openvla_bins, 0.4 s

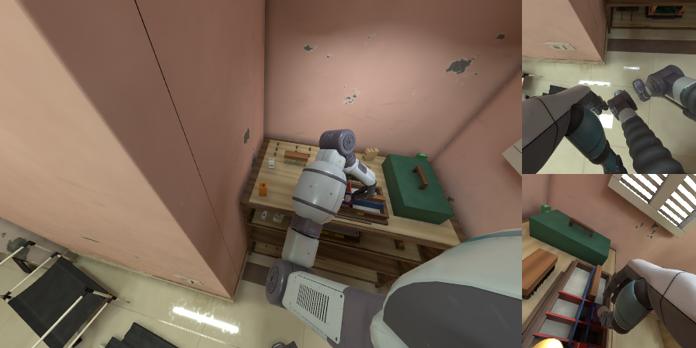R 357 69 732, 1 66 75, 90 31 -29, 28, tips 21 34 153, 34 82 154, 9 82 155. L -126 646 501, 32 95 0, 25 -8 -96, 119, tips 21 14 152, 30 -130 154, 6 -130 154. Base. Camera 1477, 0 -66 -75

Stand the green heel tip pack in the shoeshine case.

183 92 135 145 130 120 119 128 120 128 128 137 128 128 136 128 128 128 128 128 128 128 255 128 128 128 128 128 128 128 128 128 128 128 128
